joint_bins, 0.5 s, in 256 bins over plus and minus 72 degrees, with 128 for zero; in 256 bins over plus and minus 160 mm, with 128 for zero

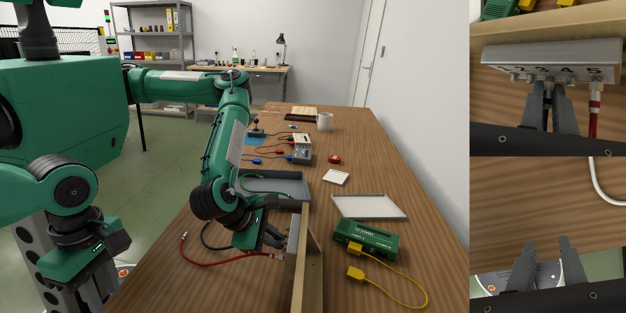R joints 115 69 -122 138 -96 76 -110, 406 -300 126, 9 0 -100, -5 -100 0, 26. L joints 93 -3 -113 82 57 -92 -100, 654 -42 82, 58 41 -70, 0 -86 -51, 11. Torso joints 599. Base. Camera 694 -524 511, -26 87 -41, 96 29 0

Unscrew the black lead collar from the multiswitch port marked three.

129 129 129 128 130 129 127 61 115 167 149 157 109 184 160 16 123 128 128 128
